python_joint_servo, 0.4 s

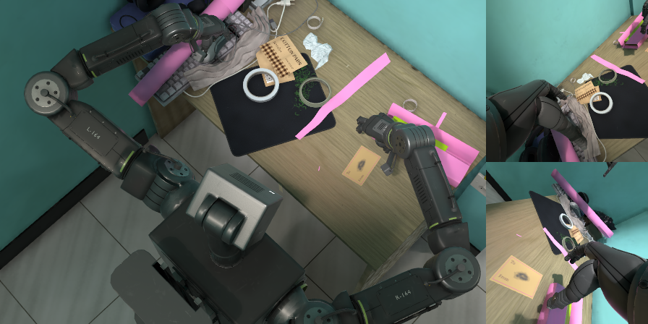R joints 81 28 -82 88 95 -54 -38, 547 15 864, 20 3 -98, 0 100 3, 72, tips 13 -4 104, 20 79 106, 5 83 105, -8 34 56, -18 33 50. L joints 46 110 -29 122 99 -63 22, 397 410 1018, 0 0 -100, -100 3 0, 52, tips 13 6 104, 13 -82 106, 5 -37 63, -8 -34 55, -18 -33 50. Torso joints 604. Camera -138 -296 2359, 25 31 -92, 71 -70 -4
right.servo_j([1.418, 0.482, -1.438, 1.543, 1.650, -0.950, -0.656])
right.gripper.move(0.072)
right.move_thumb(0.013, -0.004, 0.104)
right.move_index(0.020, 0.079, 0.106)
right.move_middle(0.005, 0.083, 0.105)
right.move_ring(-0.008, 0.034, 0.056)
right.move_little(-0.018, 0.033, 0.050)
left.servo_j([0.803, 1.922, -0.513, 2.133, 1.722, -1.099, 0.383])
left.gripper.move(0.052)
left.move_thumb(0.013, 0.006, 0.104)
left.move_index(0.013, -0.082, 0.106)
left.move_middle(0.005, -0.037, 0.063)
left.move_ring(-0.008, -0.034, 0.055)
left.move_little(-0.018, -0.033, 0.050)
torso.move(0.604)

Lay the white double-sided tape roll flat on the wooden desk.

right.servo_j([1.376, 0.448, -1.442, 1.468, 1.646, -0.927, -0.717])
right.gripper.move(0.039)
right.move_thumb(0.013, 0.014, 0.105)
right.move_index(0.020, 0.061, 0.105)
right.move_middle(0.005, 0.063, 0.105)
left.servo_j([0.694, 1.770, -0.686, 2.122, 1.522, -0.885, 0.316])
left.gripper.move(0.034)
left.move_thumb(0.013, -0.006, 0.104)
left.move_index(0.013, -0.065, 0.105)
left.move_middle(0.005, -0.036, 0.063)
